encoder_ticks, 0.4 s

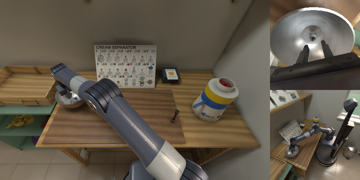R joints -51 69 29 -2 68 8, 518 548 81, 18 17 -97, -68 73 0, 40. Torso joints 436. Base. Head 0 48. Camera 20 156 680, 67 0 -74, 0 -100 0
1472,2829,2375,2026,2826,2144,40,436,0,0,2048,2050,2593

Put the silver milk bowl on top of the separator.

1473,2831,2383,2026,2814,2143,40,436,0,0,2048,2051,2594
